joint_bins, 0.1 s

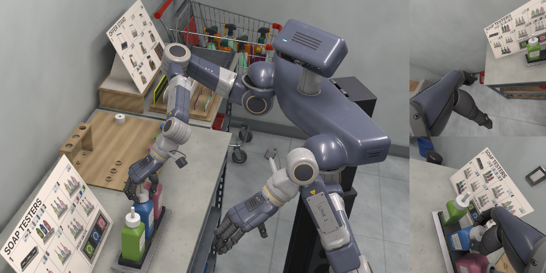R joints 31 102 -103 106 61 -62 78, 498 -61 185, 0 0 -100, 99 16 0, 33, tips 15 22 124, 23 67 125, 6 73 126, -10 42 57, -22 41 51. L joints 80 81 -31 116 87 -115 26, 349 350 381, 0 0 -100, -100 0 0, 96, tips 15 12 123, 21 -106 124, 4 -106 125, -13 -107 122, -28 -104 102. Torso joints 639. Base. Camera 745 1159 1286, -27 -77 -57, -95 29 6

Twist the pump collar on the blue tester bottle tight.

111 126 128 118 133 97 167 48 128 128 128 128 128 128 128 128 128 128 128 128 128 128 128 128 128 128 128 128 128 128 255 128 128 128 128 128 128 128 128 128 128 128 128 128 128 128 128 128 128 128
